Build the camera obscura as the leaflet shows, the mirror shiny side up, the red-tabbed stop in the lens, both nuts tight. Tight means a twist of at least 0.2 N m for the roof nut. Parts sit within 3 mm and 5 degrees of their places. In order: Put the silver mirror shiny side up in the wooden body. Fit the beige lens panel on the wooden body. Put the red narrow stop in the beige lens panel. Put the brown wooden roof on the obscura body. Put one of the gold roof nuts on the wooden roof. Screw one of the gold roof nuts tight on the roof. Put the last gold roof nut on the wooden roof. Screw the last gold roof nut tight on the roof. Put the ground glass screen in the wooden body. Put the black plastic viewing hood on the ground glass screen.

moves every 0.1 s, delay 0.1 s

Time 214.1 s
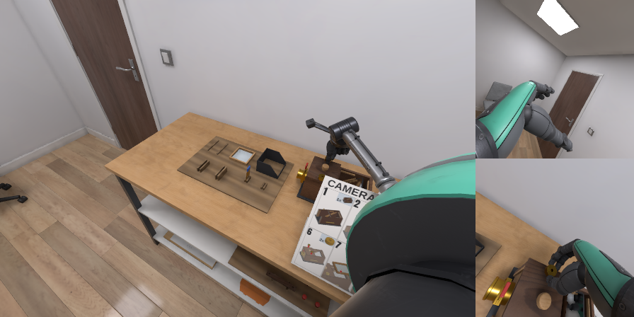C541 R590628400499600501566500575016t514530624i524563625m506560625r490541557l478541553e585585295 L354495254528515595584544469096t515512623i521394624m504394625r487393622l472396602e393578196 E470541

R499501500499551499500
R499501500499548499500m500496499r500502499
R499501500499543499500
R499501499498538500500
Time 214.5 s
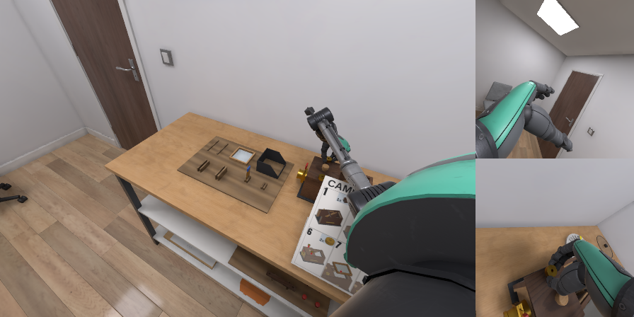C541 R590627400500600501599500511016t513529624i524562625m506560625r490542556l478542551e569582310 L354495254528515595584544469096t515512623i521394624m504394625r487393622l472396602e393578196 E470541

R499501499498524500500
R499501499499509500500
hold
hold
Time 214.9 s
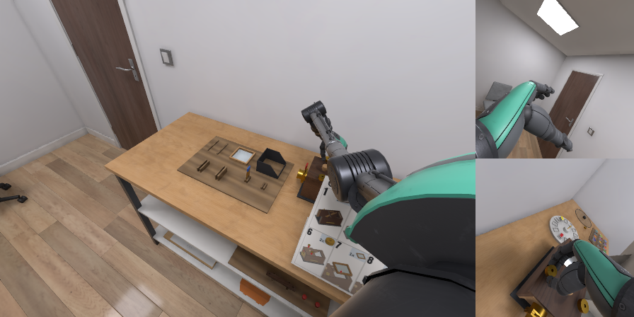C541 R590627400500600501597500474016t513530624i524562625m506560625r490543556l478542551e560571320 L354495254528515595584544469096t515512623i521394624m504394625r487393622l472396602e393578196 E470541

R500501500499494500500t503511498i499496499m500497499
R500501500499486500500t501504499i500498499m500499499
R501500500499471501500t499500500i500501500m500501500
R502501501500457501500t499499500
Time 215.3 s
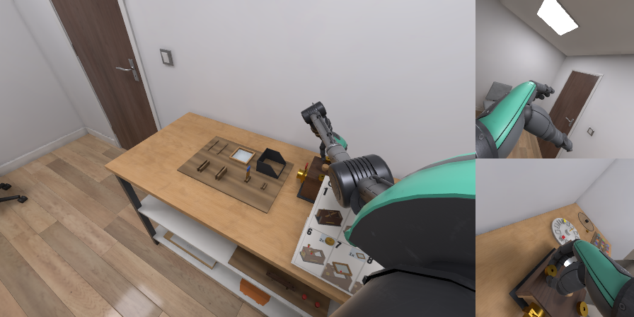C541 R589627400501600500599500484017t514529624i524563625m506560625r490543556l478542551e562575318 L354495254528515595584544469096t515512623i521394624m504394625r487393622l472396602e393578196 E470541

R502500500500450501500t499498500i500501500m500502500
R501500500500448501500t499498500i500502500m500503500e543513461
R501499501500448501500t499497499i500504500m500504500
R500498501500448501500i500502500
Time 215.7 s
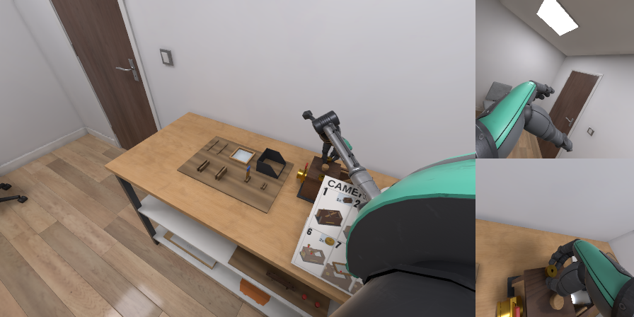C541 R590628400500600500586500550022t514526624i524565625m506562625r490543556l478542551e577585301 L354495254528515595584544469096t515512623i521394624m504394625r487393622l472396602e393578196 E470541

R499498501500448501500t501499500i500501500m500505500r500499502l500499502
R499499501500448501500i500501500r500499504l500499503
R500498501500449501500r500497505l501497504
R500498501500450502500r500499506l501499505
